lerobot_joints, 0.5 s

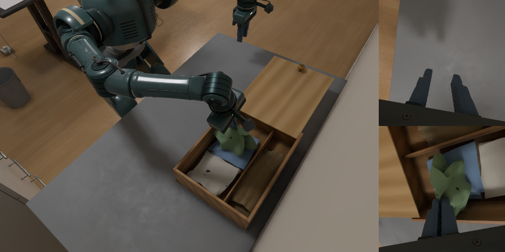R joints 98 21 -90 44 -70 86 24, 639 -155 139, 6 34 -94, -1 -94 -35, 3. L joints 108 59 -99 111 -79 93 54, 420 266 114, -1 0 -100, 6 -100 0, 32. Torso joints 259. Base. Camera 841 -560 739, -40 43 -80, 79 62 -6
{"right_j1.pos": 98.1, "right_j2.pos": 21.2, "right_j3.pos": -90.3, "right_j4.pos": 43.5, "right_j5.pos": -69.5, "right_j6.pos": 86.0, "right_j7.pos": 24.0, "right_grip.pos": 2, "left_j1.pos": 108.1, "left_j2.pos": 59.4, "left_j3.pos": -99.5, "left_j4.pos": 110.7, "left_j5.pos": -78.9, "left_j6.pos": 92.8, "left_j7.pos": 54.2, "left_grip.pos": 29, "t1.pos": 258.8, "forward.pos": 0.0, "left.pos": 0.0, "turn_left.pos": 0.0}

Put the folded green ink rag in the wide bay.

{"right_j1.pos": 97.0, "right_j2.pos": 24.1, "right_j3.pos": -90.3, "right_j4.pos": 43.9, "right_j5.pos": -69.7, "right_j6.pos": 86.1, "right_j7.pos": 21.2, "right_grip.pos": 4, "left_j1.pos": 108.1, "left_j2.pos": 59.4, "left_j3.pos": -99.5, "left_j4.pos": 110.7, "left_j5.pos": -78.9, "left_j6.pos": 92.8, "left_j7.pos": 54.2, "left_grip.pos": 29, "t1.pos": 258.8, "forward.pos": 0.0, "left.pos": 0.1, "turn_left.pos": 0.0}
